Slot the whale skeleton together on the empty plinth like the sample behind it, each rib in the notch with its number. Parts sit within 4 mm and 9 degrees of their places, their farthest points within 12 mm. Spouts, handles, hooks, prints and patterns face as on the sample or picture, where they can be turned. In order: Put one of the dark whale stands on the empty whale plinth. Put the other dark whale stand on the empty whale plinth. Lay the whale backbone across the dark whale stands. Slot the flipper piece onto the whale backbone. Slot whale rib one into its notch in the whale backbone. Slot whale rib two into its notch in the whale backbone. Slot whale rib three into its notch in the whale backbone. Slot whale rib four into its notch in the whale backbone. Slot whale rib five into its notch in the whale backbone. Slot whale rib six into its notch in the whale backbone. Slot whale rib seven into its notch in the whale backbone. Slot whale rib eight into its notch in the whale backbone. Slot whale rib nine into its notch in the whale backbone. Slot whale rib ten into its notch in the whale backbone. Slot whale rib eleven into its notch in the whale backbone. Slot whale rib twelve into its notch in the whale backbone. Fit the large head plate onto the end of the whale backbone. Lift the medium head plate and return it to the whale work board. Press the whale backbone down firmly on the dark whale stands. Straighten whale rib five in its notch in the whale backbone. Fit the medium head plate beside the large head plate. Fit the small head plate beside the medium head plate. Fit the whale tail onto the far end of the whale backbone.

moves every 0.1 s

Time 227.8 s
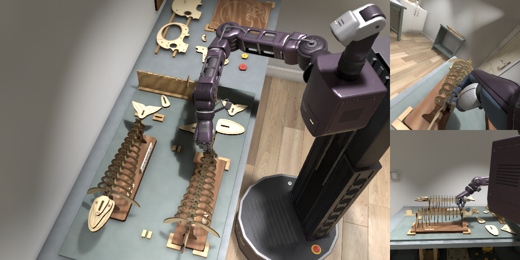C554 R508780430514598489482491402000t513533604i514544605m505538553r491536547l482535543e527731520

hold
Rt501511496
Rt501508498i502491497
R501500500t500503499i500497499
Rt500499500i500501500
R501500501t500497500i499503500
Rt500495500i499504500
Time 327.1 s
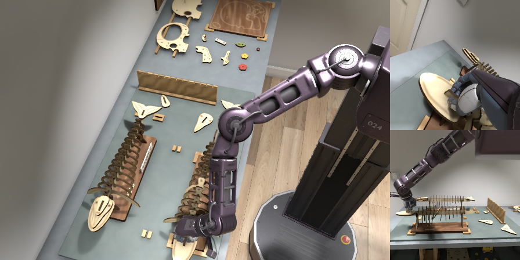C554 R488785351500600501404499527008t513531602i519552604m505552603r492534551l482533546e521699397

R501498500t499491502i501505501r500501499l500501499
R502493501m500505502r500501500l500501500
R502482503t500494501i500503501r500501502l500500502
R502470506t500495501i500502501m500502501r500499504l500499504e489479515
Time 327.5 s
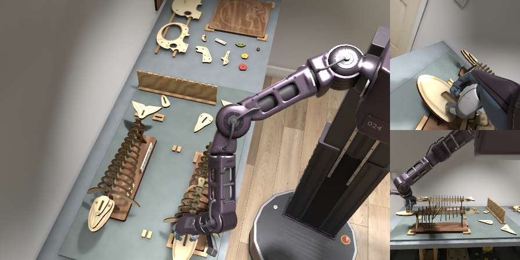C554 R488780352500600501404499527022t513523604i520557605m505557605r492535551l482534546e520696398

R503465511r500499504e487475520
R504476510i500501500l500500503
R503491505500500500500r500500502
hold
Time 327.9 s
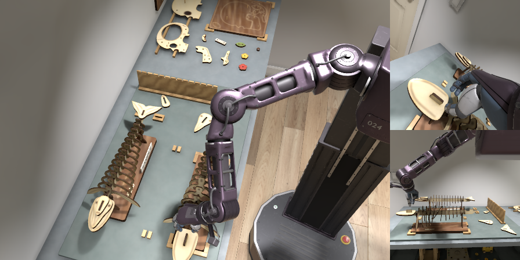C554 R489772355499600500404499527026t512520604i520558605m505558605r492534555l482533550e516690404

hold
R503490506
R504481512e494485515
R504480512e494483514
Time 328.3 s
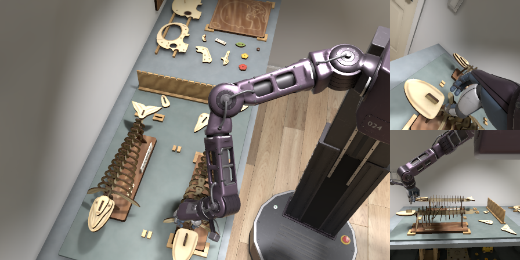C554 R490767357499600500404499527026t512520604i520558605m505558605r492534556l482533550e515687407

R503485509e496487509
R503492504e498493505
hold
R501500500
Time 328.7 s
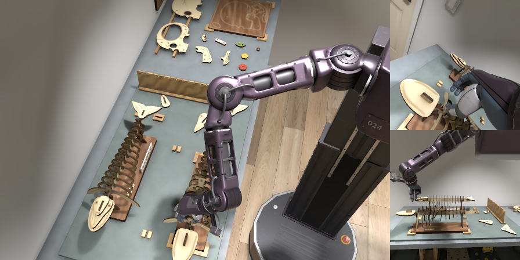C554 R490765359499600500404499527026t512520604i520558605m505558605r492534556l482533550e514683409

hold
hold
Rt500497501i500505501m500497498
Rt500488502i498514502m499486488
Rt500478501i496523501m500480474
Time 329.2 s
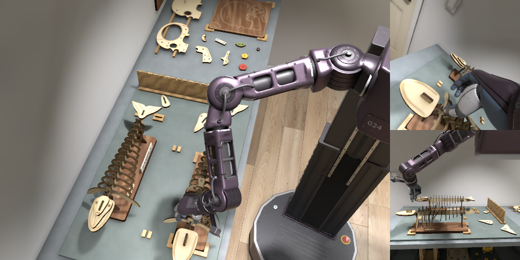C554 R490765359500600500404499527033t512513606i519567607m504550599r492534556l482533550e514683409

Rt501476499i496524498m500482466
Rt500480497i495517497m501492473
Ri496508497m501499483
Rm500500492
